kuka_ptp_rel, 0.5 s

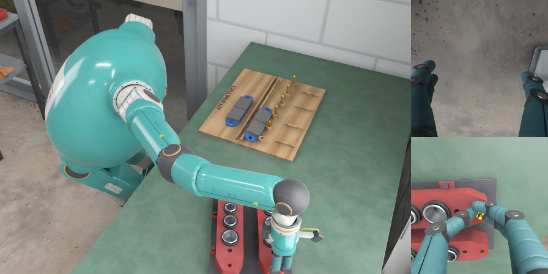R joints 80 103 -34 41 89 -106 62, 405 -731 920, 0 0 -100, -14 -99 0, 0, tips 0 -11 145, 12 -3 142, -12 12 148. L joints 11 37 -45 66 -164 26 -46, 85 354 217, 0 0 -100, 0 -100 0, 126, tips 0 75 145, 12 -74 147, -12 -74 147. Torso joints 309. Base. Camera 191 -1252 1812, 7 73 -68, 100 -10 0

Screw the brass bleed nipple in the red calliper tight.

R: PTP_REL {A1 5.22, A2 -1.11, A3 0.45, A4 -1.69, A5 -5.13, A6 -2.98, A7 -0.99}
R: GRIP(18.6)
R: SET_thumb({thumb_x 0.0, thumb_y -20.1, thumb_z 4.2})
R: SET_index({index_x 0.0, index_y 18.6, index_z 3.0})
R: SET_middle({middle_x 0.0, middle_y 19.8, middle_z 3.1})
